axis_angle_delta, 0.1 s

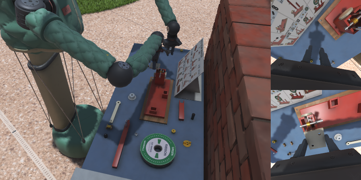R 675 68 208, 0 0 -100, -3 -100 0, 57. L 760 242 196, 0 0 -100, -86 -50 0, 25. Base. Camera 801 -1126 1131, -15 70 -70, 98 22 0

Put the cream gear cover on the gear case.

right position: 3.5 1.5 0.6; rotation: -0.07 0.06 1.00 1.0; gripper: 4.7
left position: 1.4 5.1 -0.8; rotation: 0.05 0.02 1.00 7.5
base: 0.0 0.0 0.0
